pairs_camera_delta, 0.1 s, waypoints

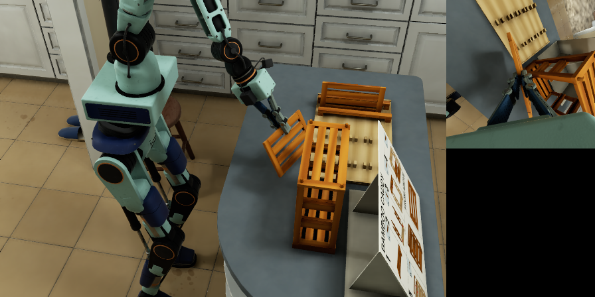R 167 -60 1497, 56 70 44, 71 -13 -70, 7. Base. Camera 1130, -4 -74 -67

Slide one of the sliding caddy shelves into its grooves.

position x=-17 y=+21 z=-9 rotation rx=-0.8 ry=-3.2 rz=-3.1 grip=-7 | base forward=+0 left=+0 turn_left=+0.0
